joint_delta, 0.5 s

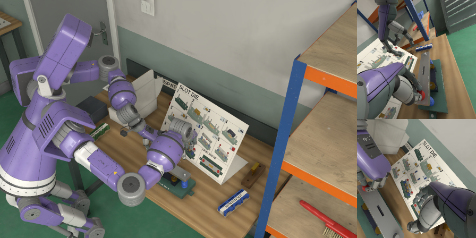R joints 68 69 -36 107 82 -72 -14, 487 -311 186, -3 -12 -99, 75 65 -10, 52, tips 15 13 125, 24 80 126, 6 81 125, -10 40 66. L joints 108 1 -99 105 46 -70 73, 391 -190 126, -2 1 -100, -76 64 2, 1, tips 14 -36 124, 24 -56 125, 6 -49 122, -10 -41 65. Torso joints 440. Base. Camera -131 -1274 1398, 38 64 -67, 85 -52 -1

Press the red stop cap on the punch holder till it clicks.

R503499501501500497502501t501499499i500500500m500500500r500500500 L503504503505506493495504t502503500i500493500m500487503r500500499 T499 B500500500
